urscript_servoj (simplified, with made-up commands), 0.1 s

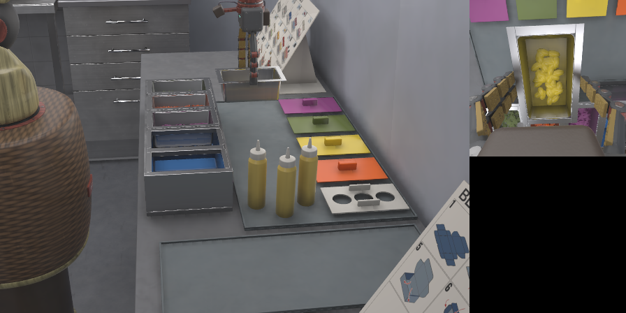R joints -28 23 31 79 0 46 26, 594 298 182, 2 1 -100, 4 -100 0, 107. Torso joints 355. Base. Camera 424 -1225 749, 8 88 -47, 100 -8 1
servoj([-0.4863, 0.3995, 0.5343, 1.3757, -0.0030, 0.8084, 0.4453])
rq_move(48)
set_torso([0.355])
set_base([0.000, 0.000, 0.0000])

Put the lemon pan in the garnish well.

servoj([-0.4565, 0.2671, 0.5478, 1.4892, -0.0039, 0.8213, 0.4169])
rq_move(70)
